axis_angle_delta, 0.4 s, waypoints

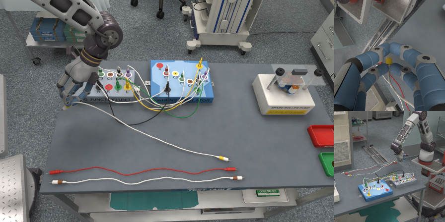R 614 -70 152, -61 -14 -78, 69 39 -61, 0, tips 18 -4 147, 18 7 148, -18 8 147, -18 -9 147. Base. Camera 705 -570 767, 25 49 -84, 93 -35 8

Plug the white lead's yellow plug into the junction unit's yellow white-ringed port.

position: 1.8 4.7 1.2; rotation: -0.66 -0.67 -0.34 16.9; thumb: 0.0 1.1 -0.5; index: 0.0 -1.7 -0.8; middle: 0.0 -1.4 -0.6; ring: 0.0 1.5 -0.6
